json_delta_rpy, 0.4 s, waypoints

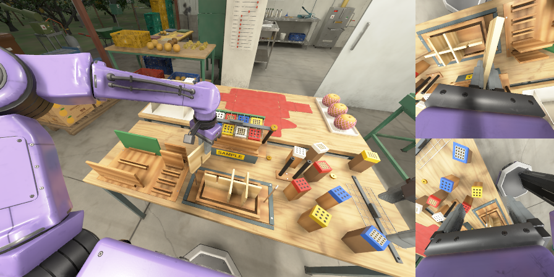R 307 -379 321, 0 1 -100, -94 35 0, 94. L 445 98 275, 0 0 -100, 44 90 0, 11. Base. Head 13 47. Camera 128 17 677, 67 15 -73, 22 -98 0

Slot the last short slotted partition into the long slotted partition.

{"right": {"position": {"x": -1.3, "y": -0.9, "z": -0.2}, "rotation": {"roll": 0.3, "pitch": 0.1, "yaw": -0.3}}, "left": {"position": {"x": 1.3, "y": -51.0, "z": -10.0}, "rotation": {"roll": -0.3, "pitch": 0.1, "yaw": 19.7}, "grip": 0.00}, "base": {"forward": 0.0, "left": 0.0, "turn_left": -0.1}}
